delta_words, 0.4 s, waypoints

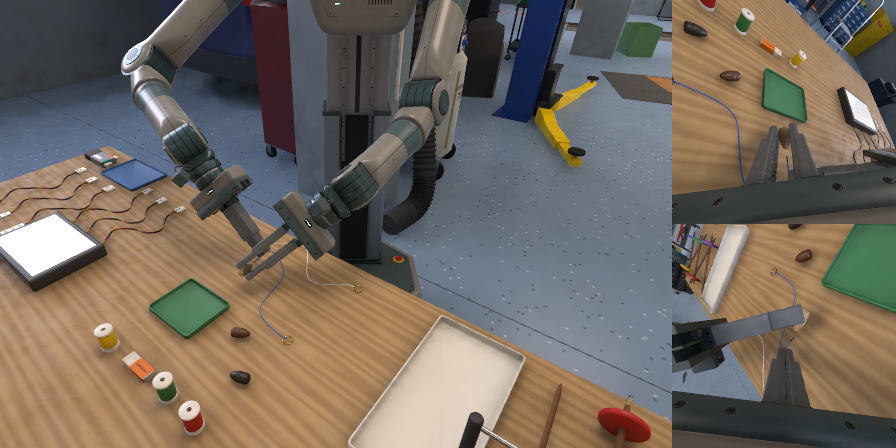R -153 528 666, 58 71 -40, -74 67 12, 0. L -170 526 605, -79 56 -25, -61 -71 36, 17. Camera 575, 0 57 82, 100 0 0

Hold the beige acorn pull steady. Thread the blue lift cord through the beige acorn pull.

R left 3 down 2 near 2 tipnear 8 ccw 6 tipleft 5 L right 0 close 17
